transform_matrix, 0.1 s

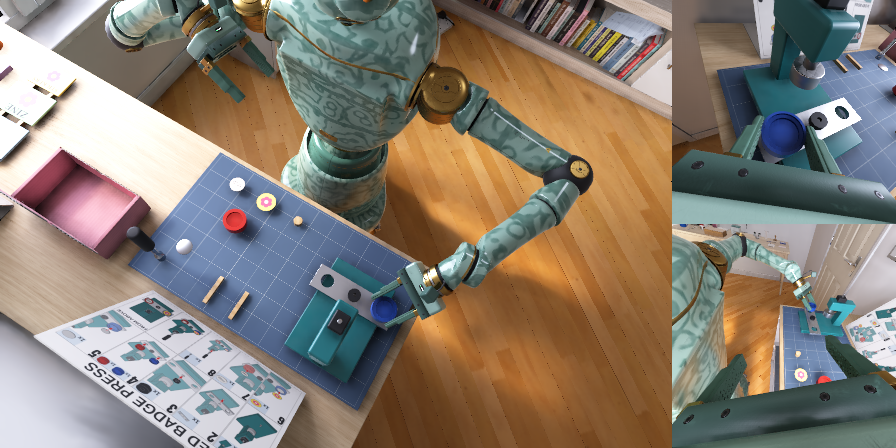R 335 -95 1140, 11 87 -48, 93 8 36, 110. L 547 359 915, 65 -46 -61, -57 -82 2, 55. Base. Camera 760 278 1815, -34 -11 -93, -49 87 8
right matrix: -0.353 0.929 0.113 0.335 0.488 0.080 0.869 -0.095 0.798 0.362 -0.482 1.140; gripper: 0.110
left matrix: 0.509 -0.567 0.647 0.547 -0.333 -0.823 -0.460 0.359 0.794 0.019 -0.608 0.915; gripper: 0.055
base: 0.000 0.000 0.000

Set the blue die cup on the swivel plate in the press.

right matrix: -0.354 0.928 0.113 0.335 0.488 0.080 0.869 -0.095 0.798 0.363 -0.481 1.141
left matrix: 0.507 -0.567 0.649 0.549 -0.333 -0.824 -0.459 0.357 0.795 0.017 -0.606 0.909; gripper: 0.045
